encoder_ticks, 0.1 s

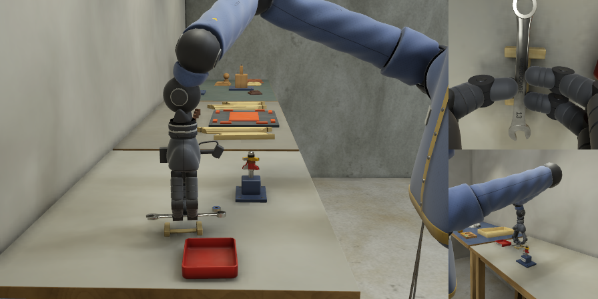R joints 114 1 -110 95 -68 22 81, 696 190 37, 0 -1 -100, -23 97 -1, 6, tips 0 -17 159, 15 11 160, -15 12 160. Torso joints 563. Base. Camera 447 1229 440, 15 -96 -23, -99 -15 -1
3345,2059,792,3131,1269,2297,2968,6,0,-17,159,15,11,160,-15,12,160,563,0,0,2048

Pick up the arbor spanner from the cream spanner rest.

3348,2059,794,3129,1266,2301,2967,0,0,-14,156,15,8,159,-15,9,159,563,0,0,2048
